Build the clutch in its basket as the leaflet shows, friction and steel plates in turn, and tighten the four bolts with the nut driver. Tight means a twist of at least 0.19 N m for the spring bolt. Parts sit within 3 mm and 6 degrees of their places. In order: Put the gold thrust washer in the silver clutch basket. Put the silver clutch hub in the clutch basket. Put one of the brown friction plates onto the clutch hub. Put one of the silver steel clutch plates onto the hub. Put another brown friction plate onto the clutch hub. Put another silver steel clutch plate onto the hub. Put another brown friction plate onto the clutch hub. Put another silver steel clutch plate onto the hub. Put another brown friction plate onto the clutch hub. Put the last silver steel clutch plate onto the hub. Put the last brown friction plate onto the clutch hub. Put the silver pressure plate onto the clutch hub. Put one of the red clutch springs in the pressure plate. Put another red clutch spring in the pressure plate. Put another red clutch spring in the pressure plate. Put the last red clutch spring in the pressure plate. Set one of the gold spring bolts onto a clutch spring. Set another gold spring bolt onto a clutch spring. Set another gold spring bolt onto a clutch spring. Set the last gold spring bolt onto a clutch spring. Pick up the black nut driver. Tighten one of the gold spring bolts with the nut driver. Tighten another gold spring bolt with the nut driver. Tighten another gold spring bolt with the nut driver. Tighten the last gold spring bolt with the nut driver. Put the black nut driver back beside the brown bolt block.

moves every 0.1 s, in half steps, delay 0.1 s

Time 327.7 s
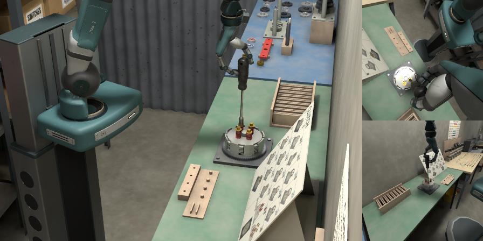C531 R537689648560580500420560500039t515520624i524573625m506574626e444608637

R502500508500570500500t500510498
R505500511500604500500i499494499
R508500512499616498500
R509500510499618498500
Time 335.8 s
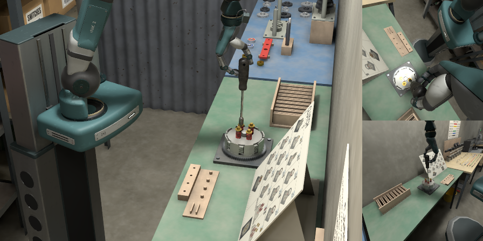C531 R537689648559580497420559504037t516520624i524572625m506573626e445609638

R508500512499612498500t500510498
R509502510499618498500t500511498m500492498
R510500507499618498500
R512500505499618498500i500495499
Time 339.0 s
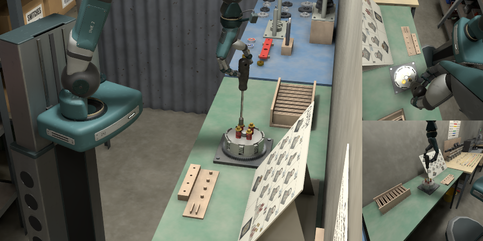C531 R537689648557580518423559476036t515520625i524571625m506573626e443608636

hold
Rt500506499i500498500m500496499
R501498502499498498500t499500500i500499500m500499500
R502496499499484498500t500498500i500502500m500502500
R503496495499466498500t500496500i500504500m500504500
R504494491500432500500t501492500i500509500m500509500
R505496490500402500500t500493500
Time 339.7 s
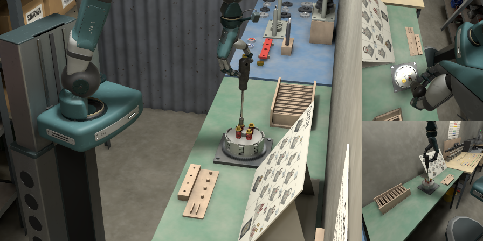C531 R538689648554580525427560467041t515518625i524574625m506574626e443608636

R508498491500390500500t500496499m500504499
R510498493500386500500
R511498495500384500500
R514500498501384498500i499500500
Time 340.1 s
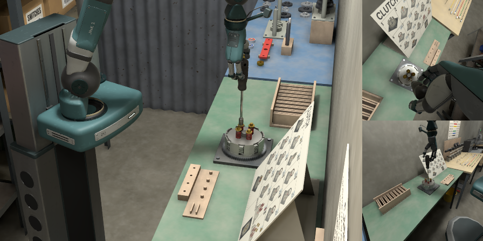C531 R538688647522580556469560426054t515512624i524581625m506581625e445609635

R513502501501384498500
R511500503500384500500
R510500505500386500500
R509500508500386500500
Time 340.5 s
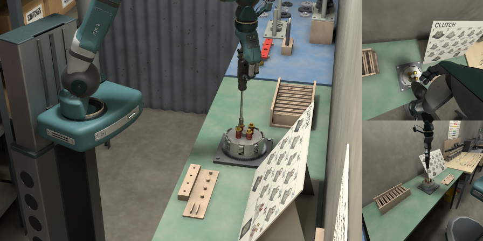C531 R539688647468580551541560432054t515512624i523581625m506581625e454612634

R507500510500384500500
R505500511500384500500
R503500512499386498500
R499500513500386500500
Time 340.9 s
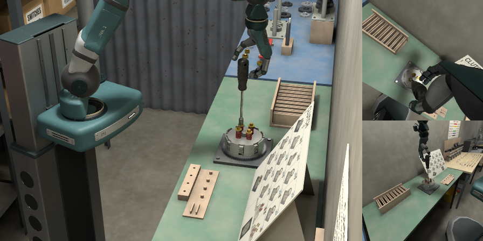C531 R539688648442580517576561477054t515512624i523581625m506581625e459615636

R498498513500386500500
R495500512500384500500
R492500509500384500500
R490500507500386500500
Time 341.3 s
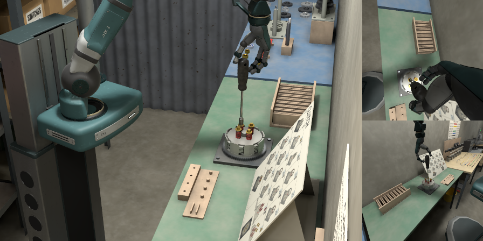C531 R539688649449580469568560542054t515512624i523581625m506581625e461616638

R490500507500386500500
R487500506500386500500
R488498501500384500500
R487500498500384500500
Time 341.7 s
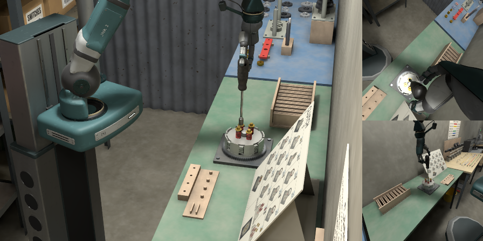C531 R538688649489580441516560578054t515512624i523581625m506581625e457614640

R488500495501386502500
R488502495501386502500
R490502493500384500500
R491504490500386500500
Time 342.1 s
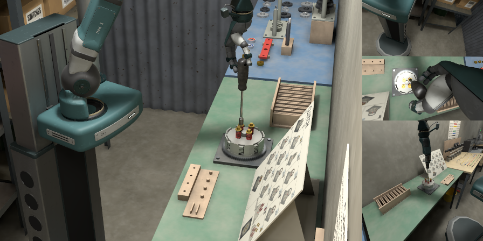C531 R538689649541580456446560559054t515512624i523581625m506581625e449610639

R494504487500386500500
R499504488500394500500
R498502492501430502500
hold
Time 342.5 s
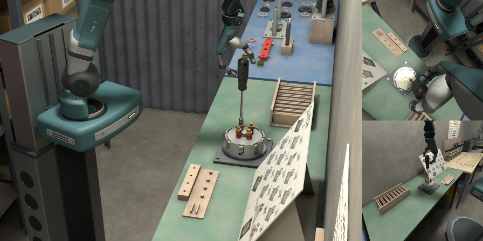C531 R537689648560580497420560504054t515512624i523581625m506581625e444609637

R500500500500496500500
hold
R500500500
Rt500506500i500495500m500495500
hold
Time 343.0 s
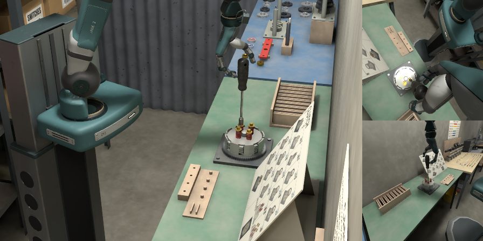C531 R537689648560580500420560500054t515512624i523581625m506581625e444608637

Ri500495500
Rt500504500i500495500m500496500
Ri500495500m500496500
Rt500503500i500496500m500496500
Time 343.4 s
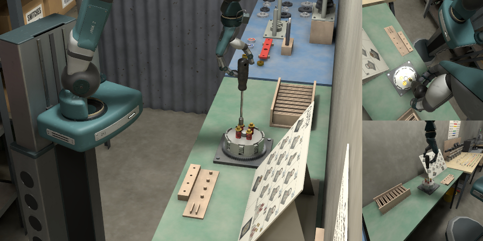C531 R537689648560580500420560500042t515518624i523575625m506576625e444609637

Rt500499500i500495500m500496500
Rt500502500i500499500m500499500
Rt500507499i500498499m500498499
Rt501513498i500497499m500497499
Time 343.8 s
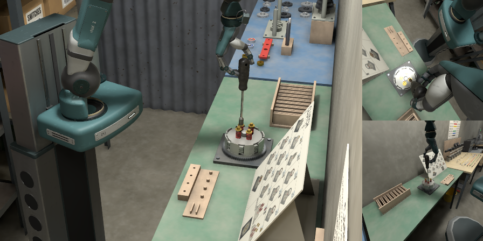C531 R537689648560580500420560500040t515518624i524572625m506573625e444609637

R500500500500508500500m500495498
R502500506500546500500i499494499m500493498
R505500509500590500500
R506500513499614498500
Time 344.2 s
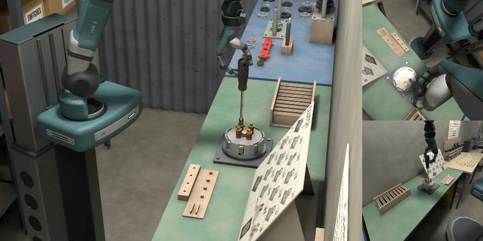C531 R537689648558580487422560517037t515521624i524572625m506574625e445609638

R507500510499618498500
R510500507499618498500
R512500505499618498500
R514500504499618498500
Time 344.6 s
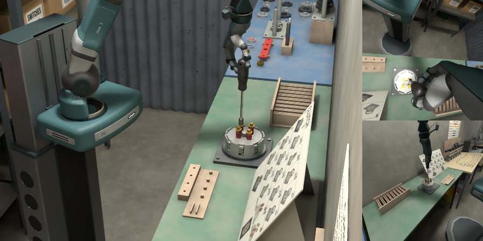C531 R538689649528580447462560570036t515521624i524572625m506574625e451612640

R513500501499618498500
R512500497500618500500
R510500493500616500500
R510500493500616500500
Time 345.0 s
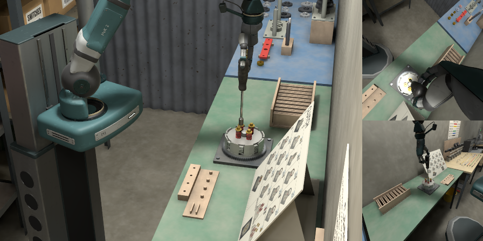C531 R539689649479580443527560575036t515521624i524572625m506574625e458615640

R507500490499618498500
R505500488500618500500
R502500487500618500500
R502500487500618500500
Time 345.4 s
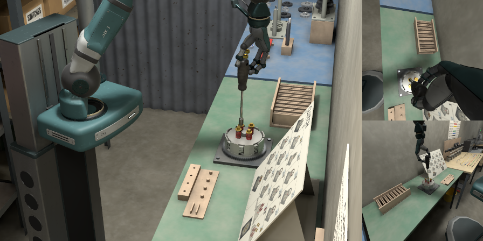C531 R539689648444580479575560528036t515521624i524571625m506574625e461616638

R499500488500618500500
R494500487500618500500
R492500488501618502500
R491500490501618502500
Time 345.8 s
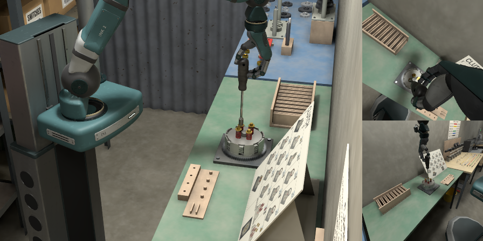C531 R539690647447580529571560462036t515521624i524571625m506574625e458614635

R490500495500616500500
R488500495500618500500
R487500498501618502500
R487500499501618502500
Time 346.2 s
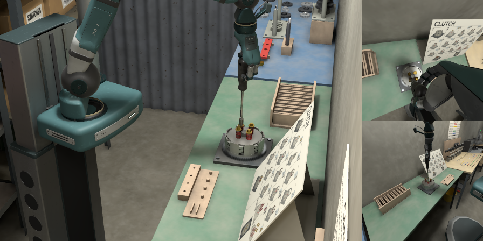C531 R538690647493580560509560421036t515521624i524571625m506574625e449610634

R488500503501618502500
R488500508500616500500
R490500509500616500500
R493500510500618500500
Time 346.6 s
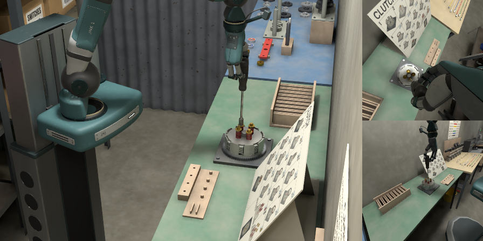C531 R538690647535580549453560435036t515521624i524571625m506574625e444609635

R495500512500610500500
R498500509500572500500
hold
hold
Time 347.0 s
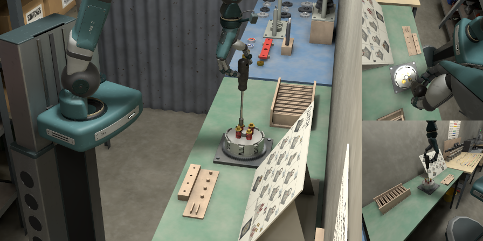C531 R537690648557580518424560476036t515521624i524571625m506574625e443608636

hold
Rt500507499i500496499m500495499
R500498500499498498500t500502500i500499500m500498500
R501496498499486498500t500499500i500501500m500501500
R501494496500468500500t500497500i500503500m500503500
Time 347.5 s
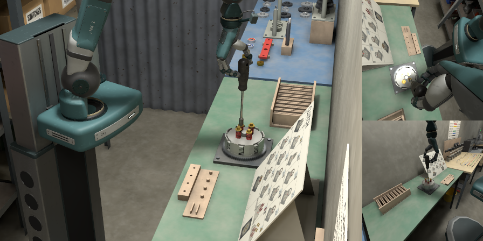C531 R537690648557580519424560475037t515520624i524572625m506574625e443608636

R502494493500436500500t500495500i500505500m500505500
R506496492500406500500t500493500i500508500m500506500
R510496491501390498500
R510498493502386499500
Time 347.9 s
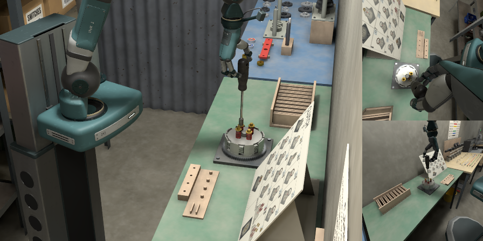C531 R538689648544580541441560446047t515516624i524577625m506579625e444608635

R511500495500386500500
R512500497500386500500
R513500501499386498500
R511498503499386498500
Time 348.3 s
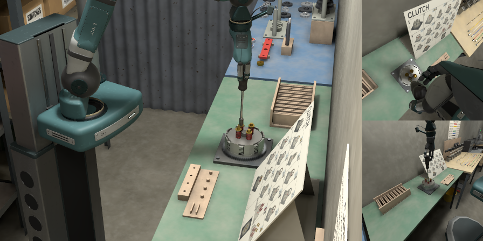C531 R538688647499580560500560420053t515513624i524581625m506581625e448610634

R510500505500388500500
R509500508500386500500
R507500510500386500500
R505500511500386500500
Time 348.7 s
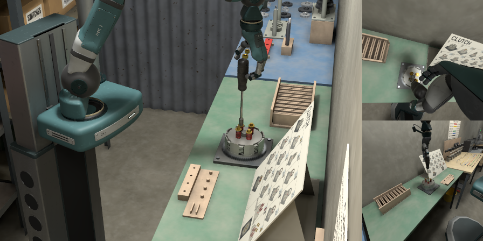C531 R539688648452580536564560452053t515512624i524581625m506581625e457614635

R503500512500386500500
R501500510500386500500
R497500511500388500500
R495500512500386500500
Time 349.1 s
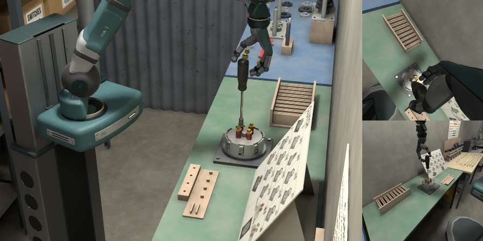C531 R539688648440580489578560514053t515512624i524581625m506581625e461616637

R493500510500386500500
R492500509500386500500
R490498507500388500500
R489500505500388500500
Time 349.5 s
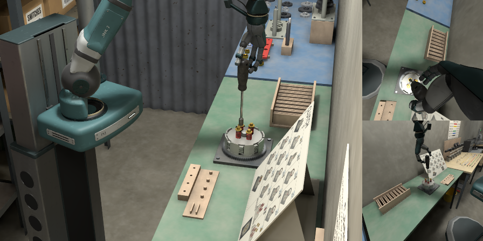C531 R539688649468580449543560567053t515512624i524581625m506581625e459615640

R488500501500388500500
R487502499500386500500
R487502498500386500500
R488504495500386500500
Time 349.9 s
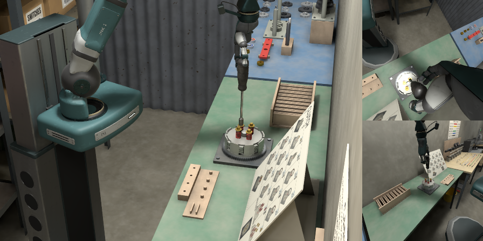C531 R538688649509580441488560579053t515512624i524581625m506581625e455613640

R490504493501388502500
R491504492501394502500
R496502495500432500500
R499500498500474500500
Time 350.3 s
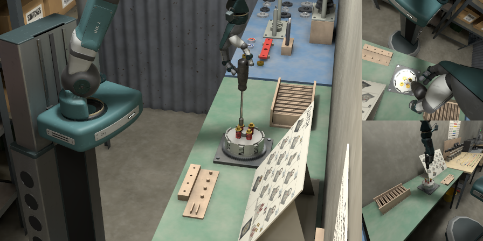C531 R537689648549580465435560546053t515512624i524581625m506581625e448610639

hold
hold
R499500498t500506500i500495500m500495500
hold
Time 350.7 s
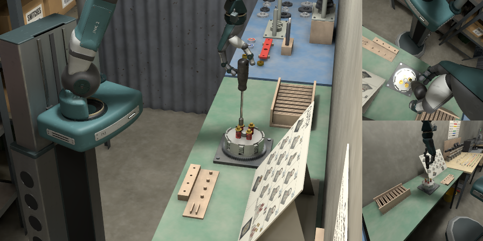C531 R538689649553580471430560538053t515512624i524581625m506581625e447610639

Ri500495500
Rt500504500i500495500m500496500
Ri500495500m500496500
Rt500503500i500495500m501496500
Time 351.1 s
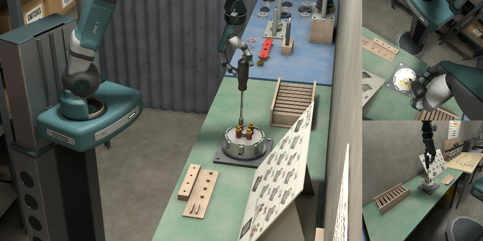C531 R538689648553580471430560538040t515519624i524574625m506574625e447610639

Rt500498500i500501500m501496500
Ri500501500m500496500
Rt500504500i499497500m500498500
Rt501518497i499490499m499493498
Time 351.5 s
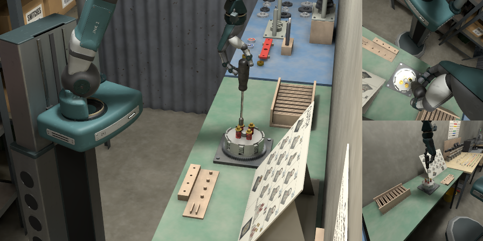C531 R538689648553580471430560538040t515518624i524574625m507571625e447610639

Rt502529493i498485497m499488496
R500500500t501522495i499489497m500489496
R502500499500508500500t501521495i499487497m500485495
R507500502499542498500t501523494i499485496m500483494
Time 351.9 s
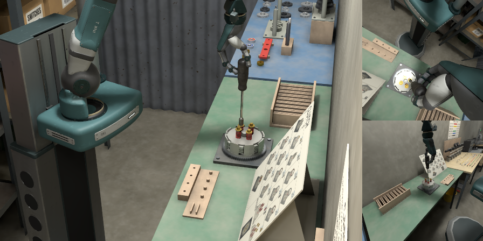C531 R537689649552580471429560538032t516524623i524571625m506572625e447610639

R510500505499580498500t501526492i498484496m500481493
R510502507499600496500t501527491
R512502505501600496500
R509502502501566496500m499480493
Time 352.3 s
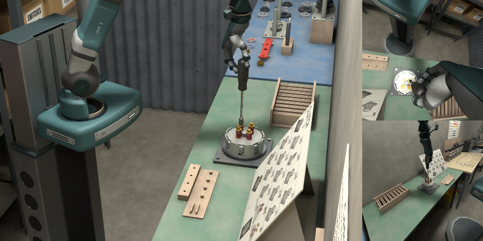C531 R537689649532580450454560566031t515525623i525570625m506572625e452612640

hold
Rt506525492
hold
R503502495
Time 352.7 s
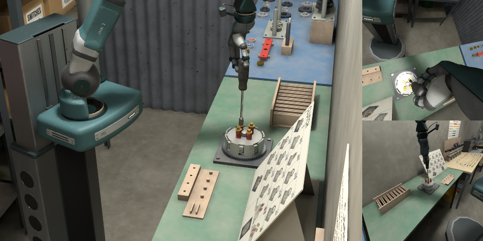C531 R538689649518580443475560576031t512525623i525569625m507573625e454613640

hold
R503502497501508498500
R508502498499544498500
R512502497499584498500
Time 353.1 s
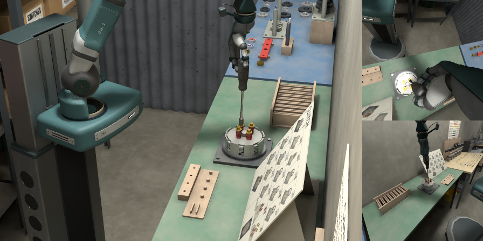C531 R538689649517580442476560576031t513525623i525569625m507573625e454613640

R515502494499604498500t507526492i497485495
R512502492499600496500m499481494
R509502493501566496500
R505502495501528498500t513526492m497478493
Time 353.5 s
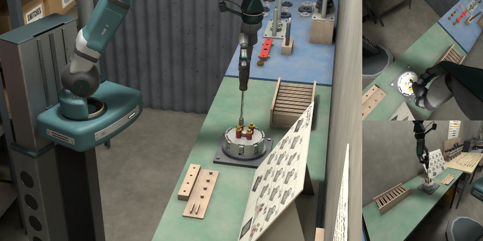C531 R538689649476580444530561574030t509526623i524567625m509574625e459615640

Rt514526492i497488497m497477492
hold
Rt515527492
hold
R503502495500510500500t516527491m496476491
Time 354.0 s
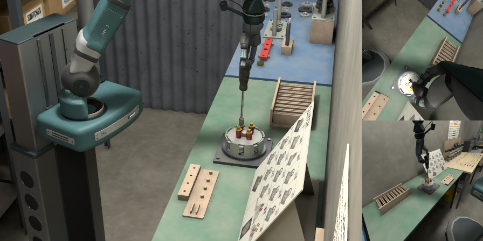C531 R538689649474580446534560572030t509526623i524567625m509574625e459615640

R506502492500540500500
R509502489499572498500t517527491i497487496
R509504487500592500500i498489496m497479493
R506504486500590500500
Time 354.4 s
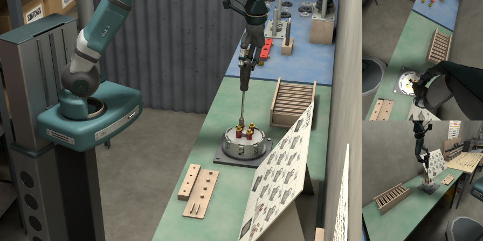C531 R539689649454580461560560552002t522541619i522558622m506560621e461616639

R504502493500558500500t496514495i500493499m500492499
Rt493504500i500495500m500498502
Rt494504500i500493499m500497502
Rt497507498i499490498m500495500
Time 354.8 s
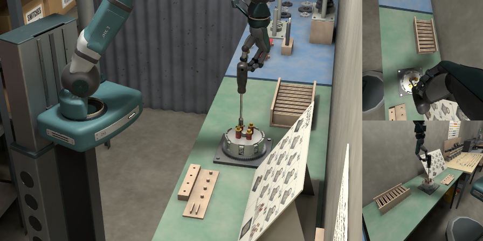C531 R539689648446580473572560535000t521548618i522557623m506553621e461616638

R500500500t498510496i499489497m500494499
Rt498512495i499487496m500494498
Rt498509496i499489496m500497499
R499500498t496492502i500503500m500511503
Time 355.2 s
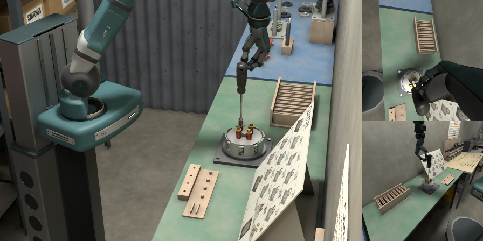C531 R539689649446580473572560535000t520550618i524557625m506547620e461616638

Rt495469506i502520502m501529506
Rt496462505i501524501m501534505
Rt498467503i500523501m500527502
Rt499480500i499513499
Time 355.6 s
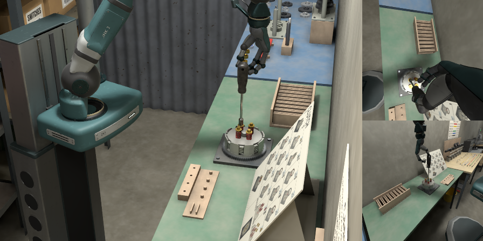C531 R539689648446580473572560535042t516520624i525577626m507577626e461616638

Rm500505500
Rt500498500
hold
hold
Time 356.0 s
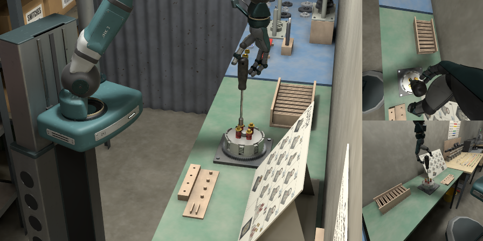C531 R539689648446580473572560535064t515507624i524586625m507586625e461616638

hold
hold
hold
hold
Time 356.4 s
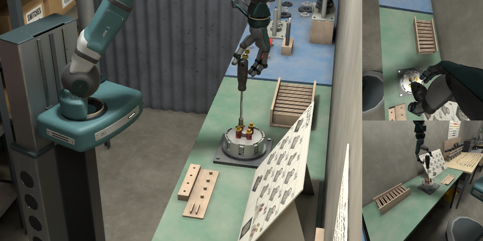C531 R539689648446580473572560535063t515508624i524586625m507586625e461616638

hold
hold
hold
hold
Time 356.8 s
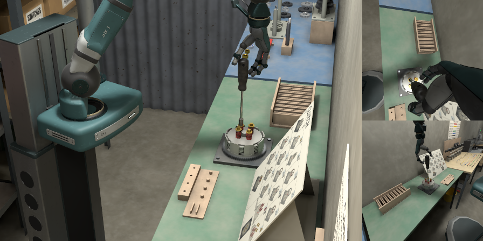C531 R539689648446580473572560535063t515508624i524586625m507586625e461616638

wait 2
R500498500t500503500i500499500m500499500
R500496500t500511500i500495500m500495499
R498496501500490500500t500504500i500496500m500496500
R499496502500474500500t500511499i499494500m500494499
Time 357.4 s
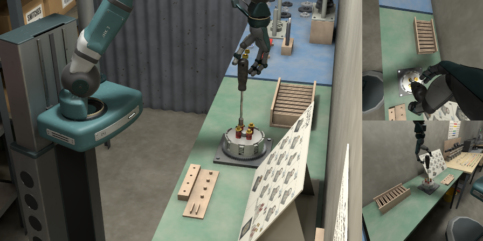C531 R539689648446580473571560536054t515514624i524583625m507583625e461616638

R495496505500440500500t500498500i500499500m500499500
R493496506500410500500
R489496505500396500500
R488498503500392500500
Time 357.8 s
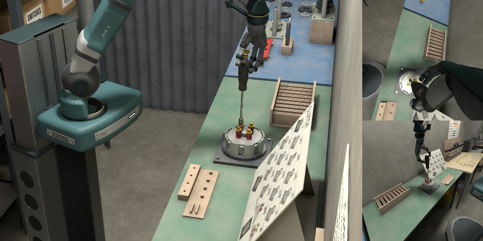C531 R539688649465580451546560565052t515514624i524581625m507581625e459615640

R488500501500390500500
R487500499500390500500
R487500498500392500500
R488502495501392502500
